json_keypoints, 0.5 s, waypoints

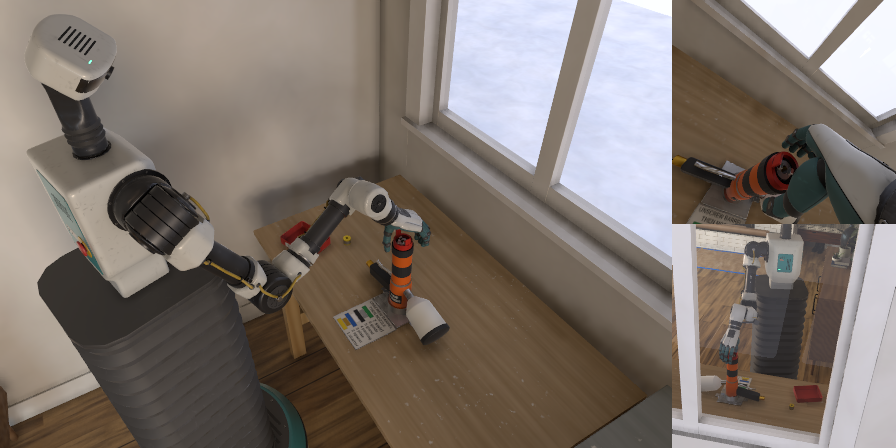R 552 -291 262, 0 0 -100, 93 -36 0, 76, tips 15 2 125, 21 93 126, 4 94 125, -12 93 122, -27 93 107. Base. Camera -225 -913 1213, 49 56 -66, 72 -69 -5
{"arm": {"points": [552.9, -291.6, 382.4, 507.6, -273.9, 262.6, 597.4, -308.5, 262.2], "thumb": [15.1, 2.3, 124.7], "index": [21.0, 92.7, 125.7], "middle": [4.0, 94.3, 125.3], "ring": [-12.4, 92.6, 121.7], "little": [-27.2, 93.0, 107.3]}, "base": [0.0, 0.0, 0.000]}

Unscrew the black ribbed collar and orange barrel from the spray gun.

{"arm": {"points": [552.2, -291.8, 343.3, 508.4, -274.5, 223.3, 596.0, -308.3, 223.2], "thumb": [15.1, 2.0, 124.0], "index": [21.0, 91.0, 125.7], "middle": [4.0, 91.4, 125.3], "ring": [-12.5, 91.8, 121.7], "little": [-27.5, 94.0, 107.9]}, "base": [0.6, 0.5, 0.000]}
